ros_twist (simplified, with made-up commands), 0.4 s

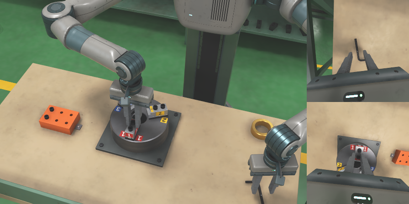R 609 -141 130, 0 -1 -100, -1 -100 1, 21. L 680 314 44, 0 0 -100, 32 -95 0, 44. Base. Camera 1360 174 1137, -63 -21 -75, -30 95 -1

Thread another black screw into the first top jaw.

right_twist: {linear: {x: 0.057, y: -0.042, z: 0.003}, angular: {x: 0.00, y: 0.00, z: 0.00}}
right_gripper: {position: 0.019}
left_twist: {linear: {x: -0.003, y: 0.004, z: 0.000}, angular: {x: 0.00, y: 0.00, z: 0.00}}
left_gripper: {position: 0.044}
cmd_vel: {linear: {x: -0.001, y: 0.002}, angular: {z: 0.011}}
